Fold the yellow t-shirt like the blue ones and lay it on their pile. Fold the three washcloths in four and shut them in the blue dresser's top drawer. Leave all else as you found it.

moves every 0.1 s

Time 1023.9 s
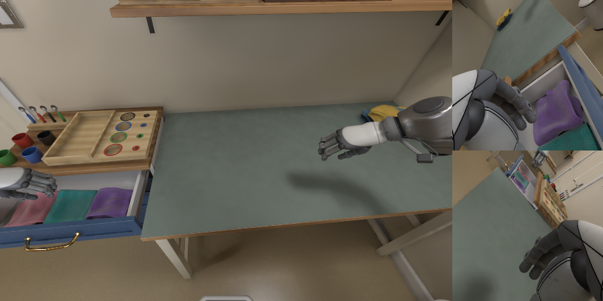C546 R586611349490595530401488504039t514523634i525579635m507579635r489579631e648530266 L352633328506598518406512467035t514475634i525424635m507424635r489423631e345543243 E500546

L470514489490477509500
L462514486490471510500
L457513484492467511500
L453509483494464511500
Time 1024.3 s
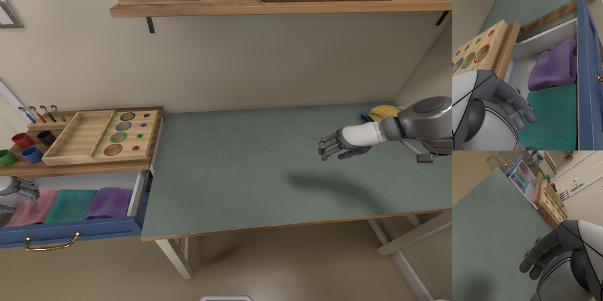C546 R586611349490595530401488504039t514523634i525579635m507579635r489579631e648530266 L334640322488599502429493430035t514475634i525424635m507424635r489423631e346537241 E500546

L453504483498463511500
L454497485503463510500
L458491487508465507500
L465485490512469504500
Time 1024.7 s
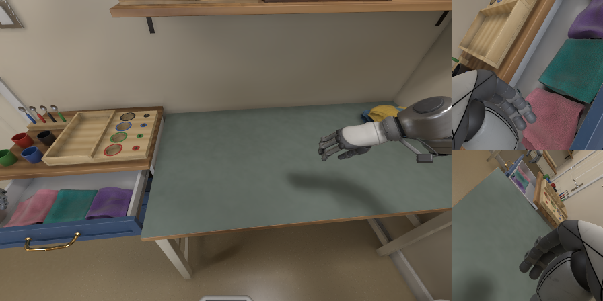C546 R586611349490595530401488504039t514523634i525579635m507579635r489579631e648530266 L315638316478597498475492403035t514475634i525424635m507424635r489423631e348527239 E500546

L472481492514474502500
L480477495516478499500e508477503
L488476496517482495500e508478505
L498476498517488492500e508481506
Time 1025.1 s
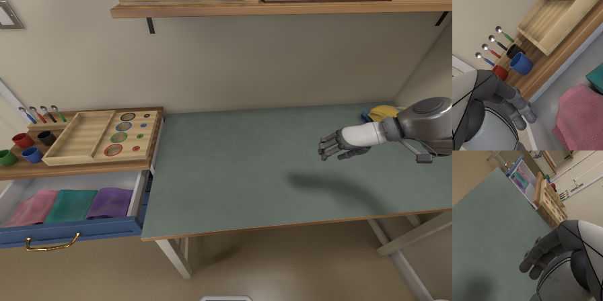C546 R586611349490595530401488504039t514523634i525579635m507579635r489579631e648530266 L308630316481597514505515401035t514475634i525423635m507423635r489423631e351518240 E500546

L503477499516491491500e507485505
L506481499513494491500e506488505
L507484499510496491500e505491505
L507489499507498493500
